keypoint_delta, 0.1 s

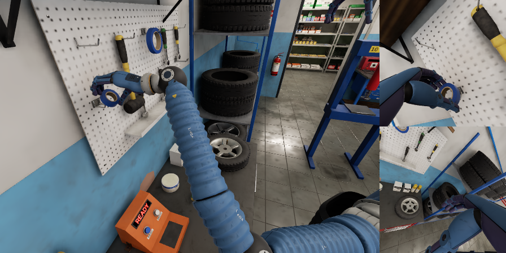R 596 31 778, 0 100 0, -43 0 90, 116, tips 15 -27 139, 23 111 142, 6 111 142, -11 111 137. L -264 246 567, -66 70 28, 74 67 9, 56, tips 20 -16 148, 23 -88 143, 6 -87 143, -11 -97 138. Camera 1023, -1 54 84, 100 1 0

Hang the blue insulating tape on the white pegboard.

R500500500500500500500500500 L499504500488489500511509503t501486500i500507499m500508499r500499500
